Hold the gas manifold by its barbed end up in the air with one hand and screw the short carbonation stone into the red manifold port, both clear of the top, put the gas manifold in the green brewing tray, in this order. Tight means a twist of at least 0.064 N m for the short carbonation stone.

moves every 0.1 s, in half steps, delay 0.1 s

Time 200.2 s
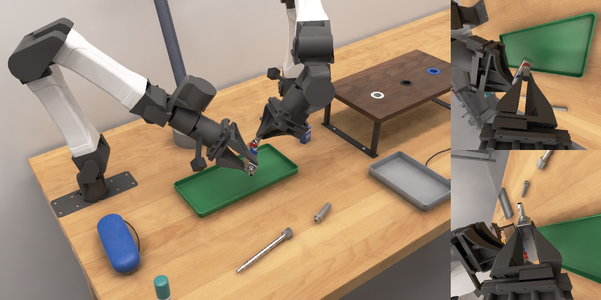C537 R505669457580559487440579490022 L509661481441579484580559496012

L499502504428602479500
L499502504428602479500
L499502504426602478500
L499504504426602478500
L501504506426602478500
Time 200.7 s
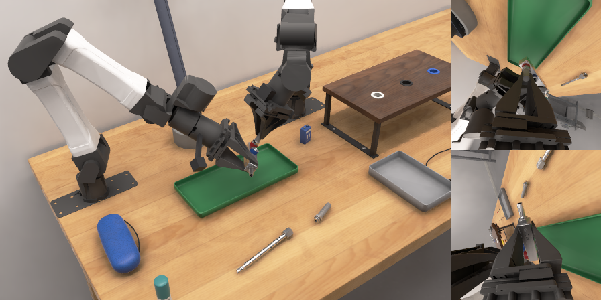C537 R505669457580559487440579491022 L508661481440578484546518413012

L501504506426602478500
L501504506426600478500
L501504506424602476500
L501506506439582480500
L500506503466548489500
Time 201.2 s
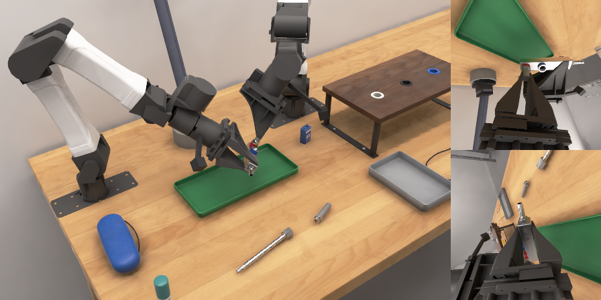C537 R505669457580559487440579490022 L508661481440578485467458415012

L500506503488518493500
hold
hold
L503506502500502497515
hold
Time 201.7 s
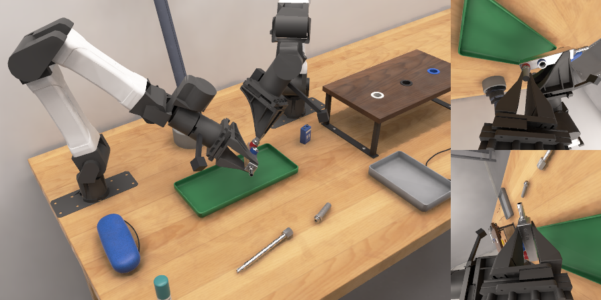C537 R505669457580559487440579490022 L508661481440579485456452424012

hold
L500504503
L502504501516480500500
L504506501542446508500
L503504500565416515500
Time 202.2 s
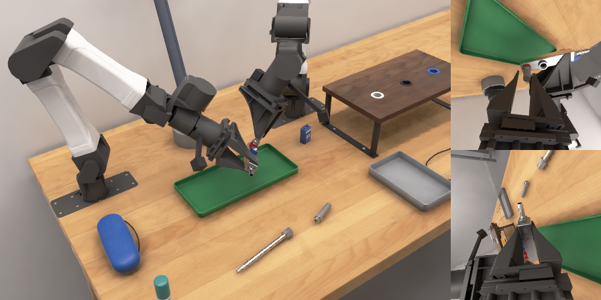C537 R505669457580559487440579490022 L508661482441579485461456419027

L501500498573402517500
L500498500575400518500
L500498500576398519500
L503500500576398519500
L502500501576396519500
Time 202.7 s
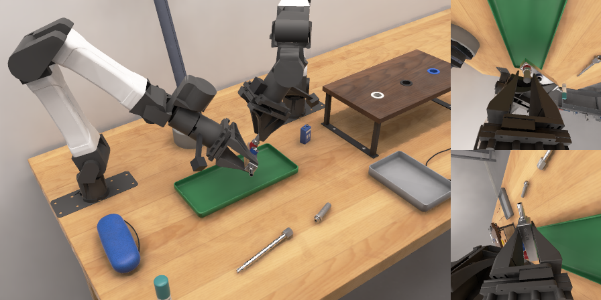C537 R505669457580559487440579490022 L509661481441579485538512408027

L502500501576398519500
L502498501575398521500
L501498498575398521500
L500496500574398519500
L499498502576400519500
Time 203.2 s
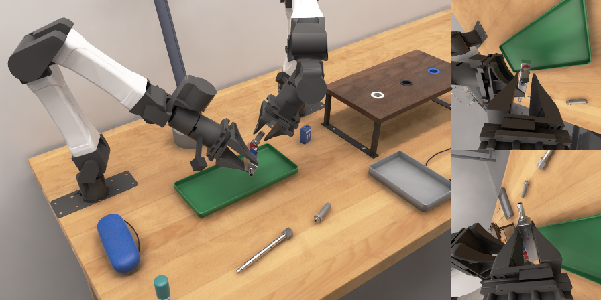C537 R505669457580559487440579490022 L509661482441579484581559496027

L499500502578398520500
L499502502576398519500
L499502502575398521500
L497498500575398521500
L498496499574398519500
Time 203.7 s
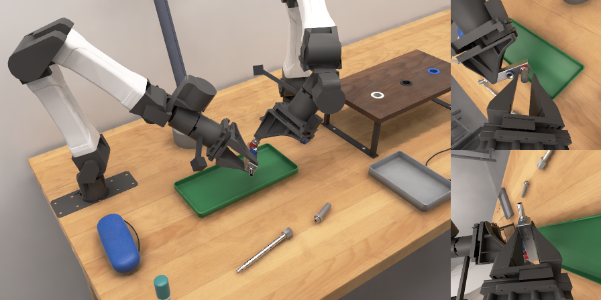C537 R505669457580559487440579490022 L509662482441580485543546578027

L498496499574398519500
L498496499574398519500
L500498500560418517500
L503500500534452509500
hold
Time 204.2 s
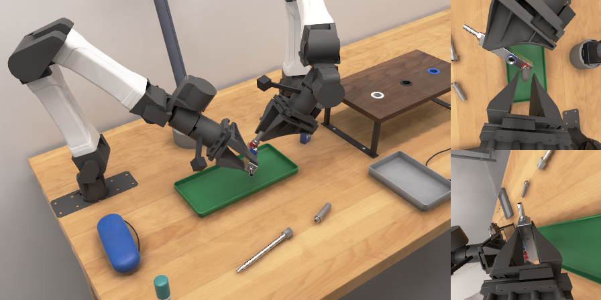C537 R505669457580559487440579490022 L508661482441580485470495595027

L500500500
L499500502500500500473
hold
hold
hold
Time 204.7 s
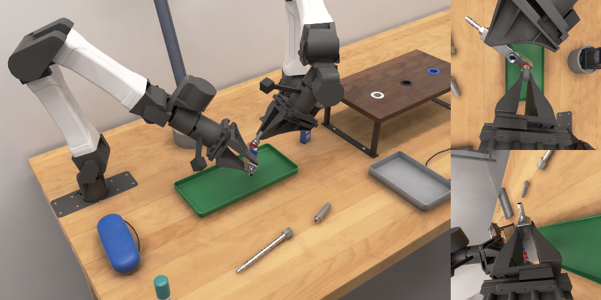C537 R505669457580559487440579490022 L509661482441580485466492594012

L500500500485520496500
L500500500459554491500
L497500500435586485500
L497500500425602482500
L500500500424604481500
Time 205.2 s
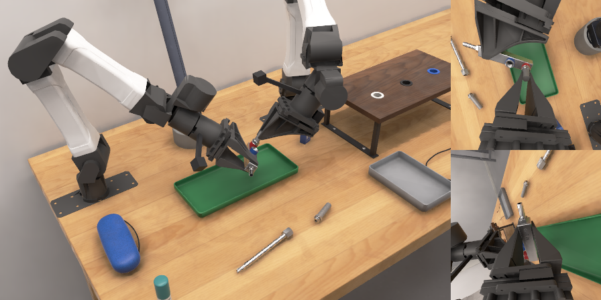C537 R505669457580559487440579490022 L509661482441580485511527596012

L500498500425602482500
L500498500427602483500
L500500500425604482500
L500500500425604482500
L499500502428602482500
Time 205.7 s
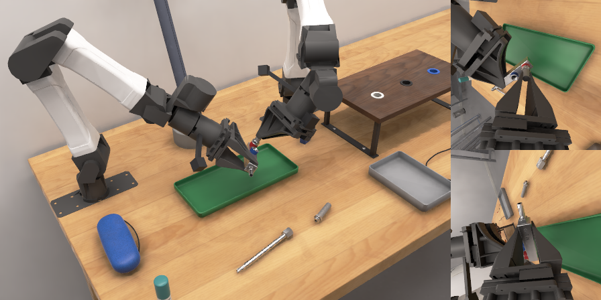C537 R505669457580559487440579490022 L509661481441579484571560536012

L500500503428602482500
L500502503426602481500
L500502503425602479500
L499502504428602479500
L501502506426602478500
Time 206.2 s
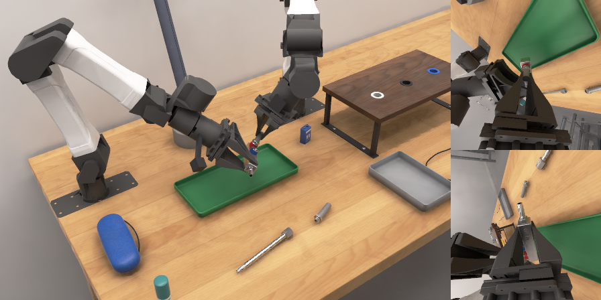C537 R505669457580559487440579491022 L509661481440579484569540439012

L501504506426602478500
L501504506426602478500
L501506506426602478500
L502506504424602476500
L502506504424602476500
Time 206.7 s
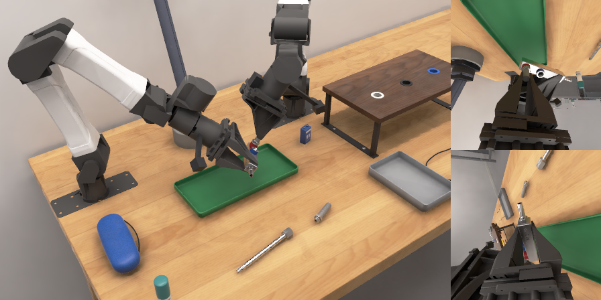C537 R505669457580559487440579490022 L508661481440578485499480402012

L502506504439582480500
L502506504464548487500
hold
hold
L503506502501502496515
